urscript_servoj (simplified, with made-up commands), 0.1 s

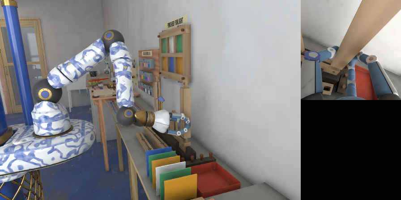R joints -1 51 -39 128 -31 -81 121, 586 -196 974, 96 0 -27, -1 -100 -1, 21, tips 0 -41 146, 4 6 144, -6 6 144. Torso joints 566. Base. Camera 231 -914 1263, 27 94 -22, 96 -29 -4
servoj([-0.0149, 0.8887, -0.6863, 2.2348, -0.5334, -1.4192, 2.1171])
rq_move(217)
set_thumb([0.000, -0.041, 0.146])
set_index([0.004, 0.006, 0.144])
set_middle([-0.006, 0.006, 0.144])
set_torso([0.566])
set_base([0.000, 0.000, 0.0000])

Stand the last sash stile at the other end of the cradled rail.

servoj([-0.0120, 0.8956, -0.6823, 2.2330, -0.5295, -1.4218, 2.1141])
rq_move(206)
set_thumb([0.000, -0.009, 0.134])
set_index([-0.025, -0.015, 0.115])
set_middle([0.025, -0.014, 0.114])
set_base([0.000, 0.000, 0.0001])
